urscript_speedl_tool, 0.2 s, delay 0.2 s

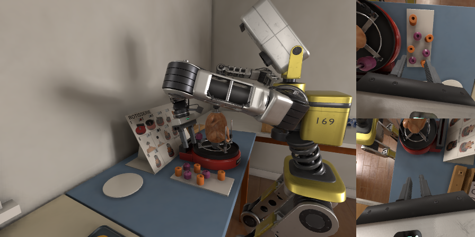R 279 145 1114, -8 87 -48, -99 0 16, 20. L 42 284 690, 22 96 -16, -65 2 -76, 48. Base. Camera 435, -1 24 97, 100 3 0

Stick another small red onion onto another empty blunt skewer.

speedl(in_tool([0.000, 0.000, 0.000, 0.00, 0.00, 0.00]), a=5) # right
rq_move(209) # right
speedl(in_tool([0.013, 0.073, 0.128, -0.07, -0.14, 0.37]), a=5) # left
rq_move(145) # left
set_base([0.000, 0.000, 0.00])
